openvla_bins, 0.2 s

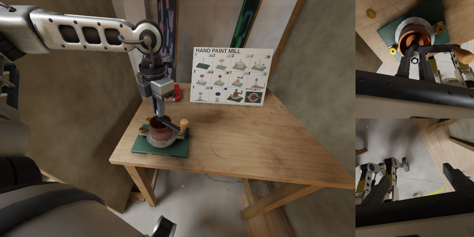R 441 214 146, 0 74 67, 91 28 -31, 110. L -65 -25 402, 0 74 67, 71 47 -52, 17. Base. Head 25 42. Camera 412, 0 -74 -67

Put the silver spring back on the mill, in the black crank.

128 128 128 128 128 128 255 128 131 131 128 128 128 28 128 128 128 128 128
